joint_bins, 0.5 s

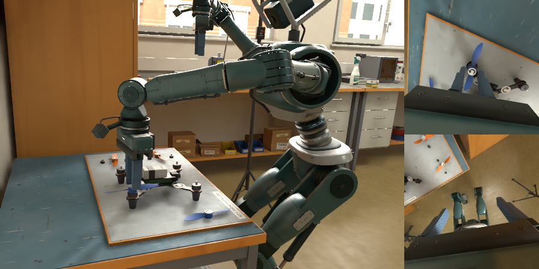R joints 139 32 -98 104 -46 98 -108, 338 -100 1101, 0 0 -100, 0 -100 0, 110. L joints 102 54 -116 69 -77 77 -144, 538 428 814, 1 0 -100, 40 -92 1, 28. Torso joints 274. Base. Camera 488 1232 1138, -13 -96 -25, -99 12 5

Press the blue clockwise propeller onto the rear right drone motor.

128 128 128 128 128 128 128 255 150 174 128 184 111 143 138 65 128 128 128 128
